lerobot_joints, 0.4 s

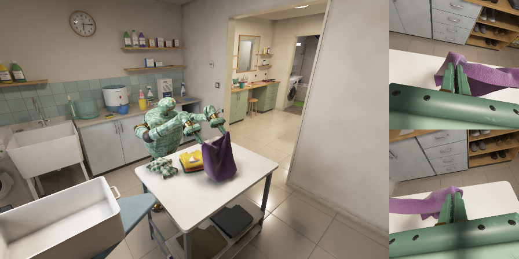R joints 120 15 -64 67 79 -97 -109, 776 -104 1121, 82 5 -57, 7 -100 1, 4. L joints 121 17 -67 68 80 -94 -108, 776 108 1120, 82 -7 -57, -7 -100 1, 4. Torso joints 148. Base. Camera 1539 -748 1637, -72 56 -40, 62 78 -2
{"right_j1.pos": 119.7, "right_j2.pos": 15.0, "right_j3.pos": -63.6, "right_j4.pos": 66.9, "right_j5.pos": 78.6, "right_j6.pos": -97.3, "right_j7.pos": -109.0, "right_grip.pos": 4, "left_j1.pos": 121.1, "left_j2.pos": 17.3, "left_j3.pos": -67.2, "left_j4.pos": 68.2, "left_j5.pos": 80.3, "left_j6.pos": -93.7, "left_j7.pos": -108.5, "left_grip.pos": 4, "t1.pos": 147.7, "forward.pos": 0.0, "left.pos": 0.0, "turn_left.pos": 0.0}

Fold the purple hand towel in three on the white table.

{"right_j1.pos": 116.6, "right_j2.pos": 12.7, "right_j3.pos": -60.7, "right_j4.pos": 62.2, "right_j5.pos": 75.7, "right_j6.pos": -95.9, "right_j7.pos": -112.8, "right_grip.pos": 3, "left_j1.pos": 117.9, "left_j2.pos": 14.3, "left_j3.pos": -64.0, "left_j4.pos": 62.6, "left_j5.pos": 78.0, "left_j6.pos": -93.3, "left_j7.pos": -112.4, "left_grip.pos": 3, "t1.pos": 182.7, "forward.pos": 0.1, "left.pos": -0.2, "turn_left.pos": 0.0}
